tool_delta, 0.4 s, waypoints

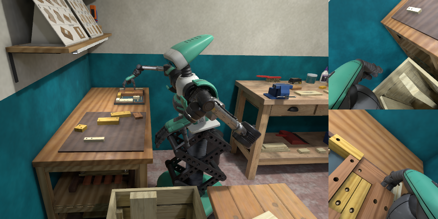R -317 588 1949, -1 100 1, -100 -1 -7, 78, tips 16 -1 125, 23 91 125, 6 92 125, -10 43 56, -22 41 51. L 47 449 735, -2 100 0, 100 2 -8, 96, tips 15 12 123, 21 -106 124, 4 -106 125, -13 -107 122, -28 -104 102. Base. Camera 649, 1 38 92, 100 -3 0

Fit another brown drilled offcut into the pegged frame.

R502501507500500500499t500499500i500501500m500501500r500500500l501499501 L500500500 B500500500
